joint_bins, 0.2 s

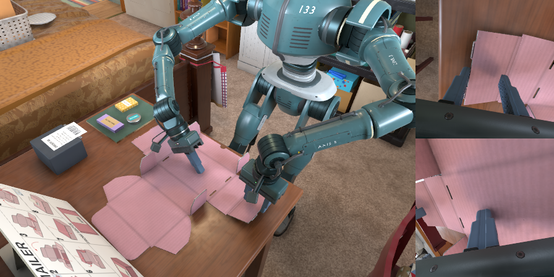R joints 69 22 -88 70 104 -53 36, 524 13 16, -2 61 -79, 0 -79 -61, 0. L joints 89 40 -109 82 96 -68 41, 520 219 40, -1 -9 -100, 0 -100 9, 45. Torso joints 379. Base. Camera 969 447 724, -54 -49 -68, -67 74 0

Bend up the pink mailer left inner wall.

128 128 128 128 128 128 128 0 134 127 133 132 131 121 133 103 128 128 128 128
